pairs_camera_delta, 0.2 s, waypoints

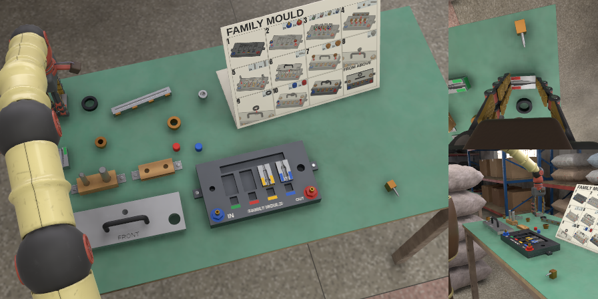R -446 -131 1587, -1 40 91, -11 -91 40, 55. Base. Camera 1433, 1 -41 -91

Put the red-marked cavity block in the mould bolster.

position x=+1 y=-5 z=-10 grip=-10 | base forward=+0 left=+0 turn_left=+0.0
